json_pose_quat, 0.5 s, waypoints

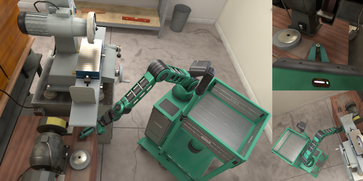R 525 765 40, 34 76 -55, 91 -42 -1, 14. Camera 6 994 1282, 34 -50 -80, -72 -68 12
{"arm": {"position": [0.525, 0.765, 0.040], "rotation": [0.257, -0.742, -0.475, -0.396], "gripper": 0.014}}

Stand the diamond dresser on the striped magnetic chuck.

{"arm": {"position": [0.477, 0.610, 0.138], "rotation": [0.262, -0.738, -0.473, -0.404], "gripper": 0.000}}
